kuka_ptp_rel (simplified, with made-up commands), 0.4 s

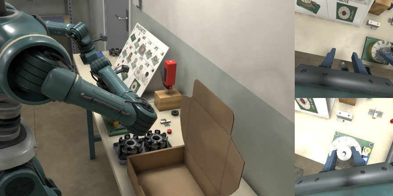R joints 55 22 -79 116 -144 93 70, 405 -9 91, 40 11 -91, 26 -97 0, 41. L joints 61 55 -70 129 -122 85 55, 416 177 152, 35 -9 -93, -26 -97 0, 47. Torso joints 474. Base. Camera -123 -945 720, 51 71 -49, 82 -57 3

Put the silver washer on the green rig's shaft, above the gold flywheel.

R: PTP_REL {A1 -0.49, A2 0.02, A3 -0.47, A4 -0.61, A5 -0.65, A6 -0.80, A7 -0.09}
R: GRIP(29.2)
L: PTP_REL {A1 0.00, A2 -0.03, A3 0.00, A4 -0.13, A5 0.05, A6 -0.04, A7 -0.09}
